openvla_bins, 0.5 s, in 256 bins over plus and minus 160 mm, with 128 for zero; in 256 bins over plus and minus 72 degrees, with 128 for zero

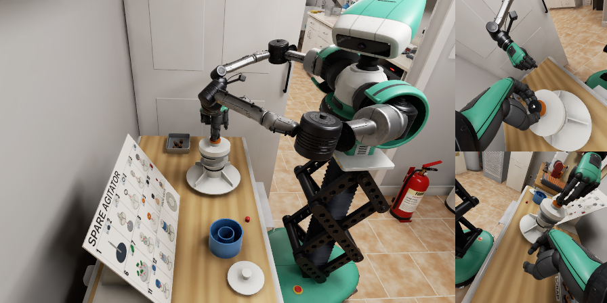R -5 -115 1271, 15 83 53, -9 55 -83, 8, tips 15 30 124, 15 63 125, 6 43 74, -10 40 66, -22 39 60. L -45 -63 1049, -7 83 55, 0 55 -83, 22, tips 16 -25 124, 24 -63 126, 6 -61 125, -10 -43 56, -22 -42 51. Base. Camera 751, 6 -83 -56

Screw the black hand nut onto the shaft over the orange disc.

128 128 128 128 128 128 22 128 128 128 128 128 128 128 128 128 128 128 128 128 128 128 131 127 129 124 194 172 19 128 128 128 128 128 128 128 128 128 128 128 128 128 128 128 128 128 128
